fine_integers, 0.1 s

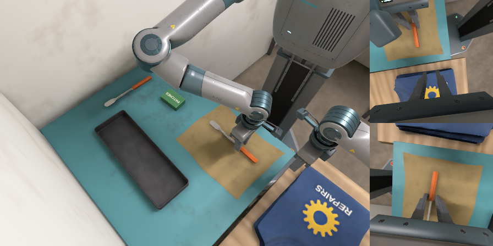R 392 -11 31, 0 0 -100, 99 -17 0, 28. L 378 179 109, 0 0 -100, -99 17 0, 29. Base. Camera 854 76 899, -40 -31 -86, -62 79 1
39158,-1085,3141,-23972,-20274,28,2802,37786,17942,10926,20253,-23990,-13,2903,0,0,0

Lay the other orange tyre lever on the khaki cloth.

39161,-1044,5267,-23976,-20283,35,2801,37777,17966,10927,20259,-23998,-27,2903,3,0,-1
